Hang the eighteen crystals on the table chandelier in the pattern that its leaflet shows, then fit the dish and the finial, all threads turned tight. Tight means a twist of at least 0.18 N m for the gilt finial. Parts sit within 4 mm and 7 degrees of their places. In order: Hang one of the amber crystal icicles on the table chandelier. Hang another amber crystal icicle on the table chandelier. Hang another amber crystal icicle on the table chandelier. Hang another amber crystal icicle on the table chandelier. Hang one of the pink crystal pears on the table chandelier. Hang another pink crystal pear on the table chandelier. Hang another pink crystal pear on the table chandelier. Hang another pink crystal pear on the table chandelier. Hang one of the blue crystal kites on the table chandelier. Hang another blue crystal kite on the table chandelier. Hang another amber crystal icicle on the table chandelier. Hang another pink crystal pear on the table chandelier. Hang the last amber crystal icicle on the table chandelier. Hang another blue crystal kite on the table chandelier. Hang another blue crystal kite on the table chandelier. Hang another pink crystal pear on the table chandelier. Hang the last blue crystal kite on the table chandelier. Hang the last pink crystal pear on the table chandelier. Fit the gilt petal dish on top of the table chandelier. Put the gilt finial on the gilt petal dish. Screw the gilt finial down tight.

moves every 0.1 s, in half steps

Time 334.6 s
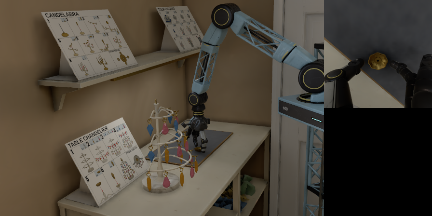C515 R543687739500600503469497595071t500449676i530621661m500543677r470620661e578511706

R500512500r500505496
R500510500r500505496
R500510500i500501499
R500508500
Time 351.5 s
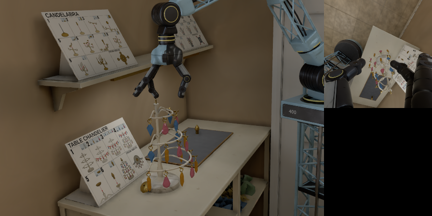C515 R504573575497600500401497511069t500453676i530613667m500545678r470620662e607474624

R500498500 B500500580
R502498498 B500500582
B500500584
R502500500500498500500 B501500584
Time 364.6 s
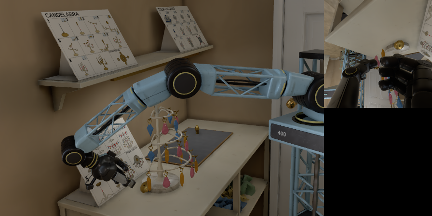C515 R459661586563565543453489587005t500485674i530514632m500513641r470514632e515557558

Rt500489500m500500504
Rt500489499m500501504
Rt500489499m500501504
Rt500489499m500501504
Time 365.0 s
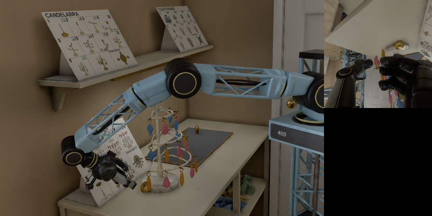C515 R459661586563565543453489587018t500473673i530514632m500513646r470514632e515557558

Rt500489498m500501504
Rt500490498m500502504
Rt500493498m500502504
R499502506t500497498m500502504
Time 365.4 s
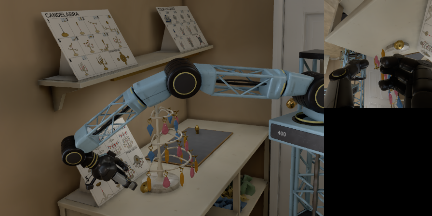C515 R459661586563565543453489587031t500461672i530514632m500515651r470514632e515557558

R494504515t500501498m500502504
R487510533500498498500t500502498m500502504
R480516550500496498500t500503498m500503504
R478522562500494498500t500504498m500503504
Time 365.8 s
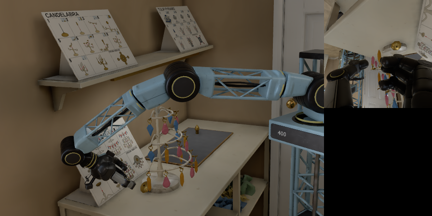C515 R457663592563565543451489587032t500463670i530514632m500518656r470514632e514561561

R479526568500494498500t500503498m500503504
R485530569501494496500m500503504
R491534566501494496500m500503504
R498536559499492496500m500503504
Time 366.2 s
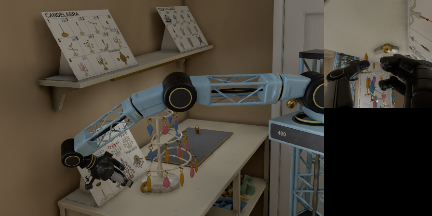C515 R453669606563563546448491585033t500466668i530514632m500522660r470514632e512572568

R503536552500492498500m500503504
R510536547500492498500m500503504
R515534542502494498500t500499501m500503504
R518532536502496498500m500504504
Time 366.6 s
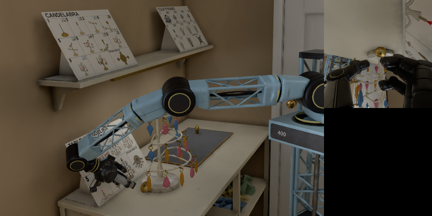C515 R455676616562561549444492582037t500466668i530514632m500526665r470514632e512576572

R519532529m500504503
R520530525m500504503
R522526523m500504503
R521520517m500504503
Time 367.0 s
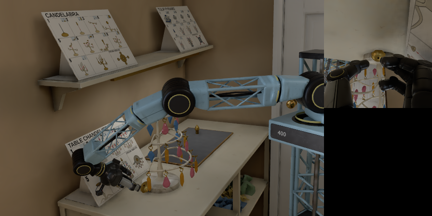C515 R459683622562561549443492582043t500465669i530514632m500530669r470514632e512577573

R516516513m500504503
R512512510m500504503
R507508507m500504503
Rm500504503
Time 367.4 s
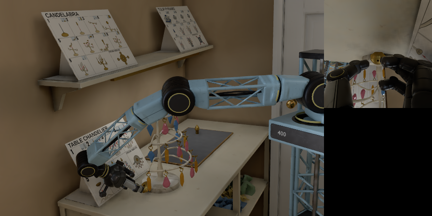C515 R462685624562561549443492582048t500465669i530514632m500536673r470514632e512576574

Rm500504503
Rm500505503
Rm500505502
Rt500495501m500503502
Rt500499500m500503501
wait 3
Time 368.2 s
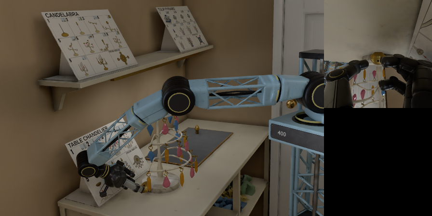C515 R462685624562561549443492582058t500463669i530514632m500544678r470514632e512576574

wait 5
Rt500476504m500495500
hold
Rt500478503
Rt500488501
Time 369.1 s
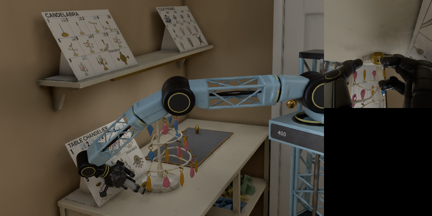C515 R462685624562561549443492582073t500443673i530514632m500540678r470514632e512576574

Rt500495501
Rt500496501
Rt500493501
Rt500494501
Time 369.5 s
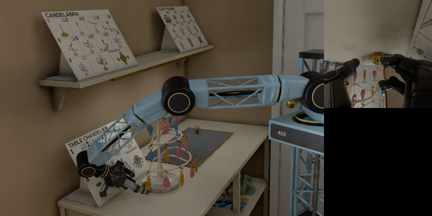C515 R462685624562561549443492582081t500435675i530514632m500539678r470514632e512576574

Rt500494501
Rt500496501
hold
hold
Rt500522500m500501500
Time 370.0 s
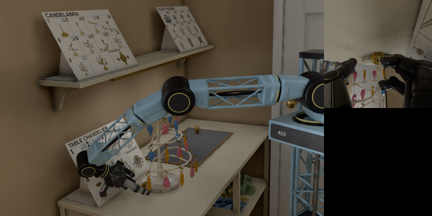C515 R462685624562561549443492582088t500428676i530514632m500539678r470514632e512576574

Rt500521500
Rt500520500
Rt500510499
hold
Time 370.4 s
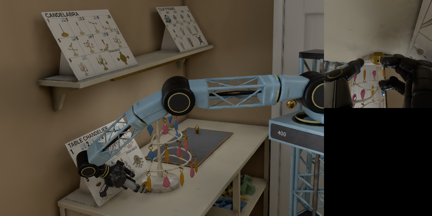C515 R462685624562561549443492582067t500450676i530514632m500540678r470514632e512576574

hold
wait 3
R502502502
R505506505
R510508509
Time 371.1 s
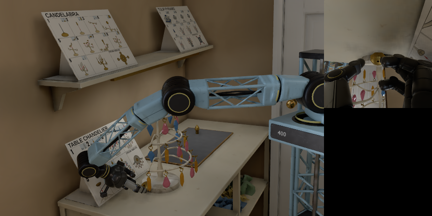C515 R463686625562561549443492582065t500451676i530514632m500540678r470514632e512576574

R512512510498502500500e501496516
R512512512
R515514516
R514514512500502500500
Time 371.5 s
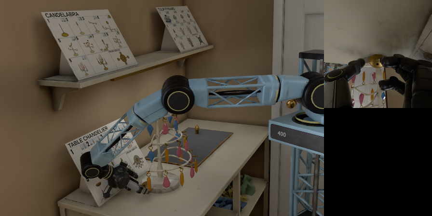C515 R465689628562561548444493582065t500452676i530514632m500540678r470514632e512575577

R514514510t500501500
R510510511
R508508509
R507506505
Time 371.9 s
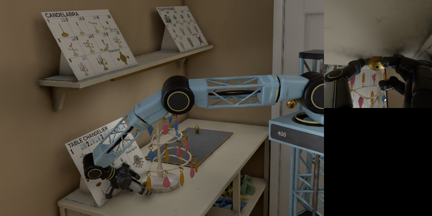C515 R467691629563561548444493583065t500452675i530514632m500540678r470514632e512576578

R505504503
R502502502t500501500
Rt500504499
hold
hold
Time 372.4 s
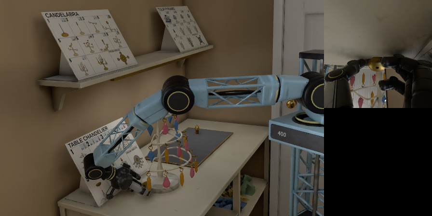C515 R468691630563561548444493583062t500455674i530514632m500540678r470514632e512576578

R502500502500494500500
R504502501500490500500t500502500
R504500501t500502500
hold
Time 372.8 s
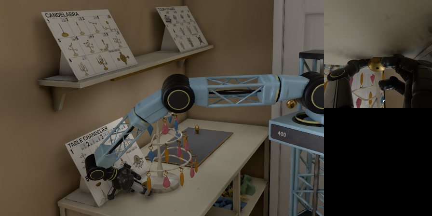C515 R468692630561561550441493580060t500457674i530514632m500540678r470514632e512574576

Rt500502500
hold
R500500498t500502500
hold
